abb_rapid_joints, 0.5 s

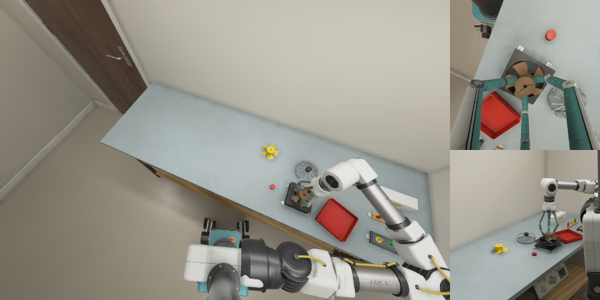R joints 67 96 -52 127 -82 96 -128, 325 -376 91, 0 0 -100, 94 -35 0, 38, tips 0 -26 199, 22 12 199, -22 13 199. Torso joints 280. Base. Camera 121 -5 935, 45 4 -89, 8 -100 -1
MoveAbsJ [66.8,96.5,-51.8,127.0,-81.8,95.9,-127.7], vmax, fine, tool0;
g_MoveTo 38.5;
Set_thumb [0.0,-26.1,198.8];
Set_index [22.5,12.0,199.2];
Set_middle [-21.8,13.0,198.9];
Set_torso [280.1];
Set_base [0.0,0.0,0.0];

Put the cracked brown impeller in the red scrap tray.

MoveAbsJ [71.1,109.4,-53.4,122.9,-76.2,96.9,-137.3], vmax, fine, tool0;
g_MoveTo 23.7;
Set_thumb [0.0,-12.9,195.6];
Set_index [4.3,2.2,193.8];
Set_middle [-5.9,3.1,193.5];
